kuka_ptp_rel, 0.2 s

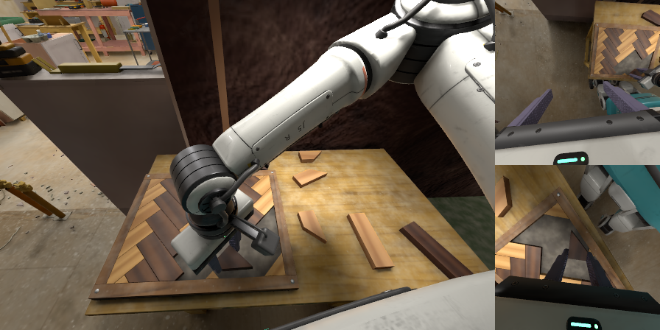R joints 111 10 -109 121 -79 67 71, 284 -4 77, 0 -1 -100, -58 82 -1, 45. L joints -7 138 32 79 137 -112 16, 360 378 449, 0 0 -100, 0 -100 0, 128. Torso joints 380. Base. Head -14 46. Camera 148 -18 491, 67 -17 -72, -24 -97 0

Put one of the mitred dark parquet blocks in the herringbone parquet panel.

R: PTP_REL {A1 -1.50, A2 -2.60, A3 -1.14, A4 -1.48, A5 -1.57, A6 -0.91, A7 2.64}
R: GRIP(34.8)
L: PTP_REL {A1 0.09, A2 -0.18, A3 -0.08, A4 0.03, A5 -0.10, A6 -0.02, A7 -0.09}
